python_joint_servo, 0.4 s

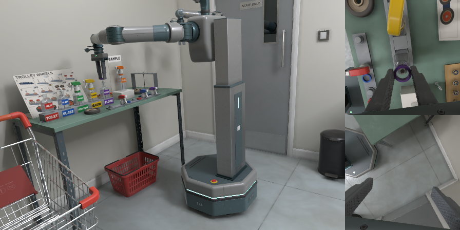R joints 123 57 -102 113 -68 97 2, 512 -328 1217, 0 0 -100, 79 -61 0, 125. L joints 93 66 -93 90 -89 89 -65, 599 515 1032, 0 0 -100, 100 3 0, 36. Torso joints 774. Base. Camera -933 1627 1222, 62 -74 -26, -78 -62 -8
right.servo_j([2.140, 1.003, -1.787, 1.970, -1.192, 1.696, 0.043])
right.gripper.move(0.125)
left.servo_j([1.616, 1.155, -1.623, 1.565, -1.556, 1.558, -1.127])
left.gripper.move(0.036)
torso.move(0.774)
base.move(0.000, 0.000, 0.000)

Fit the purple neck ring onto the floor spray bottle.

left.servo_j([1.592, 1.156, -1.627, 1.569, -1.565, 1.531, -1.124])
left.gripper.move(0.031)
